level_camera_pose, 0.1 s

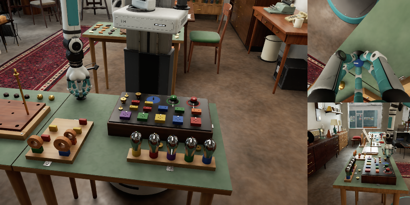R -348 601 1045, 0 100 0, -29 0 -96, 21, tips 0 -18 145, 17 -5 145, 11 15 145, -11 15 145, -18 -6 145. Base. Camera 633, 2 53 85, 100 -3 0
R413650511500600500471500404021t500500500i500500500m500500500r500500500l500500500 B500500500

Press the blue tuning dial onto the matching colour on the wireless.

R413644511500600500472500404006t500518489i475508483m485479483r516479482l525509483
